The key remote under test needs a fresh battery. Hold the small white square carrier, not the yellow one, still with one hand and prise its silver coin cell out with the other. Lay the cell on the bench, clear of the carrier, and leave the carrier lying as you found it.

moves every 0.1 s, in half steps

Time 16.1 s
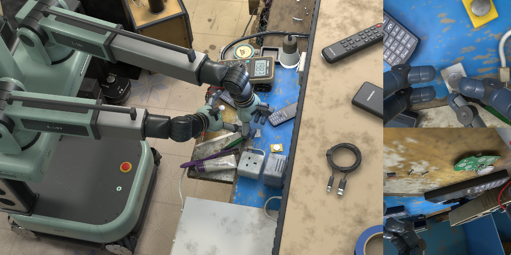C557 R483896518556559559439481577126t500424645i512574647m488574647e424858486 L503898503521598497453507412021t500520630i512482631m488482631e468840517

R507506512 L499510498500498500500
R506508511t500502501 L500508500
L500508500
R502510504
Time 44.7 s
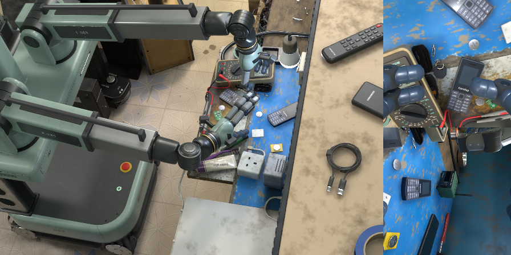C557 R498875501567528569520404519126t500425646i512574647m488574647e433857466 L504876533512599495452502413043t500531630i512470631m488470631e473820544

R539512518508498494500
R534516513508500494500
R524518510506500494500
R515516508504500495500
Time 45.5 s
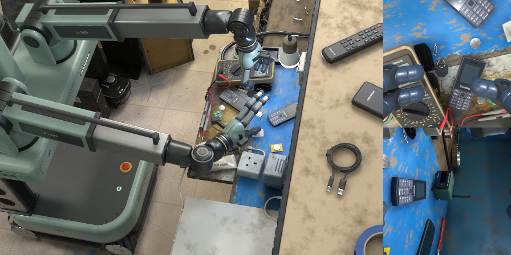C557 R505879504568521570515402514126t500425646i512574647m488574647e439864468 L504876534512599495452502413043t500531630i512470631m488470631e473820544

R496504502
R493510504
R493514504
R496514502
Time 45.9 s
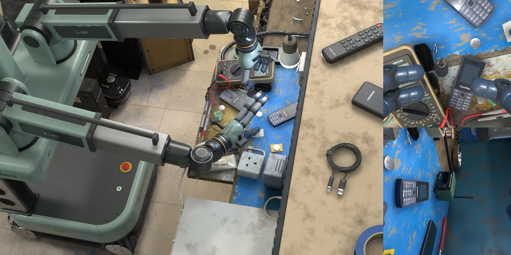C557 R504881504568521570515402514126t500425646i512574647m488574647e439865468 L504876534512599495452502413043t500531630i512470631m488470631e473820544

R498512501
R497510499
R496508497
R498508496500502500500t500498499
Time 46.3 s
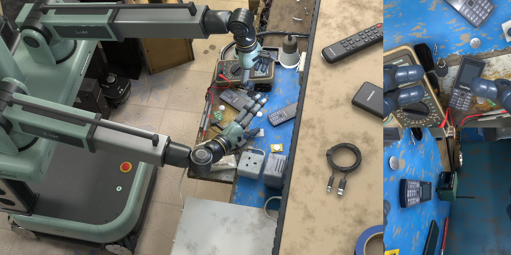C557 R504883504568521570515402514126t500428647i512574647m488574647e438866468 L504876534512599495452502413043t500531630i512470631m488470631e473820544

R504506498500504500500t500496498
R509504500500508500500
R515502499500512500500t500493497
R521502498498516501500t500492497
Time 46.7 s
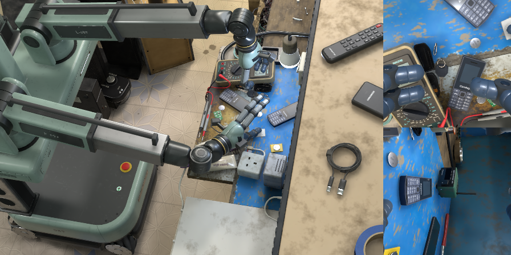C557 R505883504571521568516402513126t500430647i512574647m488574647e438867469 L504876534512599495452502413043t500531630i512470631m488470631e473820544

R528502497498518501500t500491496
R532502496498520501500t500490496
R531502495498520501500t500489495
R527504495498518501500t500489495
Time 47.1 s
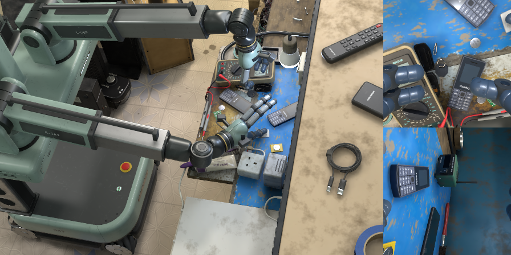C557 R510883503578522559518402512126t500428647i512574647m488574647e438866472 L504875534512599495452502413043t500531630i512470631m488470631e473820544

R519504497t500488495
Rt500488495
hold
Rt500488494
Rt500487494
hold
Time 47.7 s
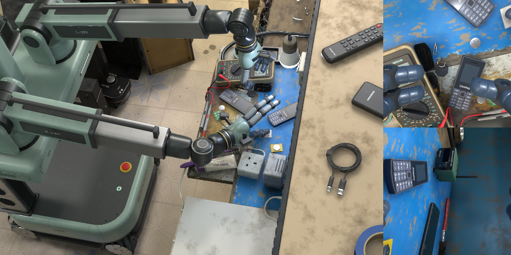C557 R512882502580522556519402512126t500427646i512574647m488574647e439866474 L504875534512599495452502413043t500531630i512470631m488470631e473820544

R502502499t500506499i500488500m500488500
R502496499t500509499
R503488501498500501500t500510499i500489499m500489499
R501478502498498501500t500509500i500490499m500490499
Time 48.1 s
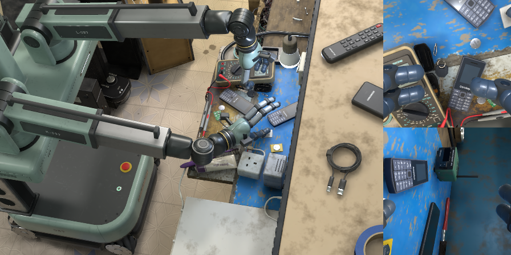C557 R512882502580523556519403512109t500435646i512562647m488562647e439865474 L504876534512599495452502413043t500531630i512470631m488470631e473820544

R501482502497496504500t500507500i500496500m500496500
R500492500497496504500t500507500i500495500m500495500
R500500500497494504500t500506500i500496500m500496500
R498506501496494505500t500501501i500493500m500493500
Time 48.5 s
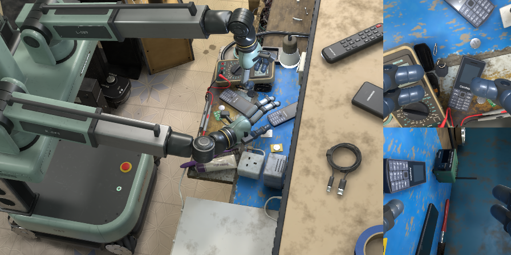C557 R512881503578525557520403514095t500443646i512556647m488556647e440863474 L504876534512599495452502413043t500531630i512470631m488470631e473820544

R498506501496494505500t500499500i500498500m500498500
R498506501497494506500t500501500i500499500m500499500
R498506501497494506500t500511500i500492500m500492500
R498506501497494506500t500502499i500501500m500501500
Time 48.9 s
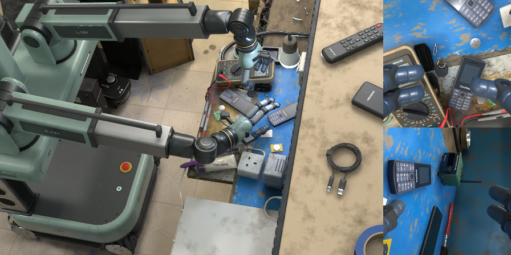C557 R512882503575529560523404517087t500447646i512551647m488551647e442862473 L504876534512599495452502413043t500531630i512470631m488470631e473820544

R498506501496494505500i500502500m500502500
R496506502496494505500
R496506502496494505500
R497506499496494505500
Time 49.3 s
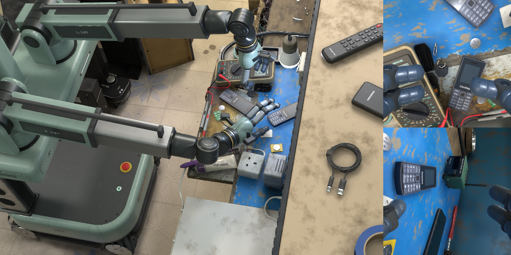C557 R512883503573532561525405520089t500446645i512552647m488552647e443862472 L504876534512599495452502413043t500531630i512470631m488470631e473820544

R497506499496494505500
R497506499
R496506500
R496504502498498501500
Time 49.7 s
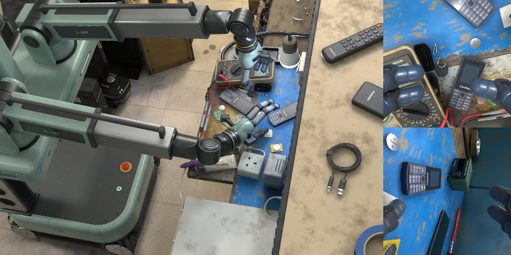C557 R511885503570535562526406522089t500446645i512552647m488552647e444861471 L504876534512599495452502413043t500531630i512470631m488470631e473820544

R498500501
hold
hold
R504502503497504504500
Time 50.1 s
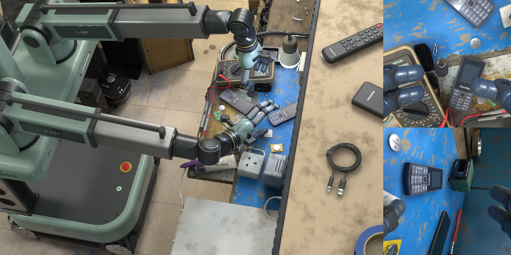C557 R511885503569535563527406523089t500446645i512552647m488552647e444861471 L504876534512599495452502413043t500531630i512470631m488470631e473820544

R506506503497506506500
R505510504497506506500
R503512501
R500512500
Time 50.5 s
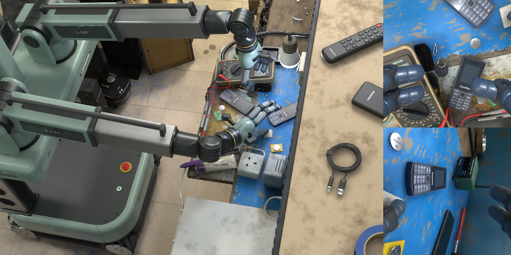C557 R512887503570538560530408524089t500446645i512552647m488552647e445861473 L504876534512599495452502413043t500531630i512470631m488470631e473820544

R500510500
R497508499
R499508498500502500500
R504508498500504500500t500498501
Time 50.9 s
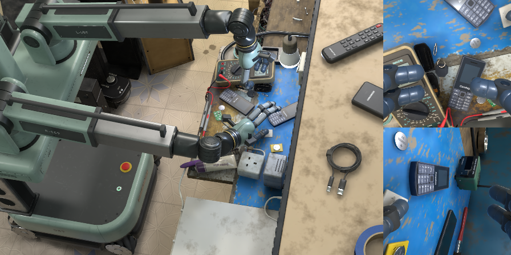C557 R512888503570539560530408524086t500449645i512552647m488552647e445862473 L504876534512599495452502413043t500531630i512470631m488470631e473820544

R510506497500508500500t500496501
R516504496499510498500t500494500
R522502495499514498500
R526502493500516500500t500492499
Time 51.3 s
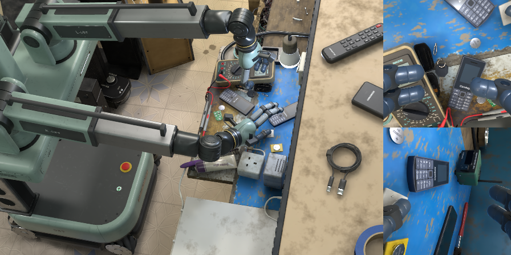C557 R514889502573539556531408523084t500451646i512552647m488552647e445863474 L504876534512599495452502413043t500531630i512470631m488470631e473820544

R528502492500518500500t500491499
R526504493500518500500t500490499
R524504494499518498500t500490499
R518504495t500490499
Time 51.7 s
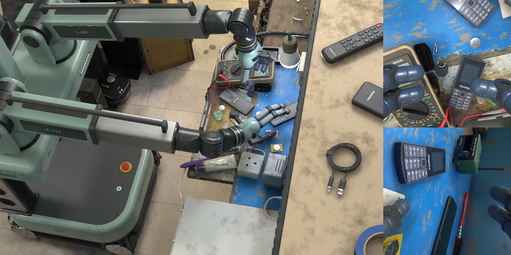C557 R518888501578539548534408519085t500450646i512552647m488552647e446862477 L504875534512599495452502413043t500531630i512470631m488470631e473820544

Rt500489499
Rt500489499
Rt500488499
R501506502
Rt500488498
R503508501500502500500t500488498
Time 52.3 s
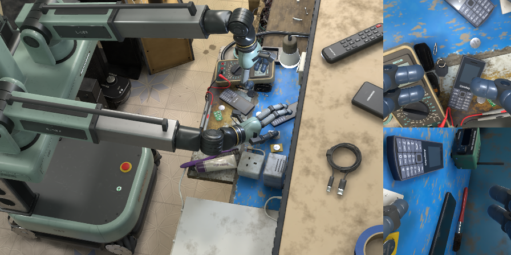C557 R519888501580539546534408519087t500448646i512552647m488552647e446862478 L504875534512599495452502413043t500531630i512470631m488470631e473820544

R506508499500506500500t500487498
R512508498500514500500
R520508494500520500500t500487498
R526510493500526500500t500486498
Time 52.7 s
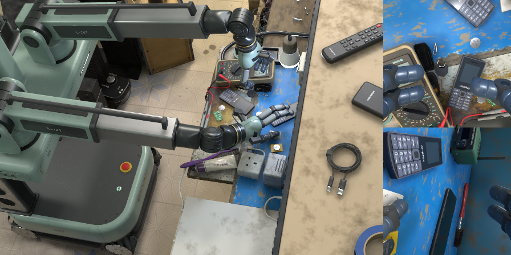C557 R521888500582539541535408517087t500448645i512552647m488552647e446862480 L504875534512599495452502413043t500531630i512470631m488470631e473820544

R531510490500530500500
R530510488500530500500t500486498
R530510488501528497500t500485498
R524510489501522497500
